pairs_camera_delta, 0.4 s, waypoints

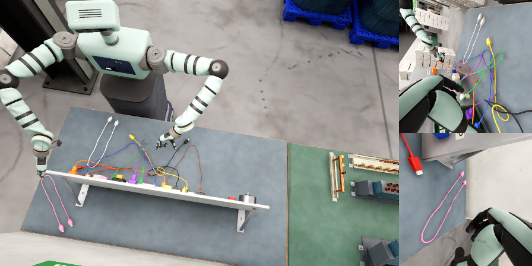R -819 189 1135, -63 40 66, 24 91 -33, 19, tips 13 17 91, 14 61 92, 5 37 63. L -176 79 1155, -5 78 62, 100 3 5, 61, tips 13 10 103, 12 -89 104, 5 -37 62. Base. Camera 1290, 6 -35 -93

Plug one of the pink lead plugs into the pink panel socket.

R: position x=-24 y=+38 z=+64 rotation rx=+0.1 ry=+11.1 rz=+9.3 grip=+1 thumb thumb_x=+0 thumb_y=-1 thumb_z=+0 index index_x=+0 index_y=+0 index_z=+1 middle middle_x=+0 middle_y=+0 middle_z=+1 | L: position x=+48 y=-4 z=+6 rotation rx=+0.7 ry=-1.0 rz=-1.2 grip=-1 thumb thumb_x=-1 thumb_y=+0 thumb_z=-1 index index_x=+0 index_y=+0 index_z=+0 middle middle_x=+0 middle_y=+0 middle_z=-1
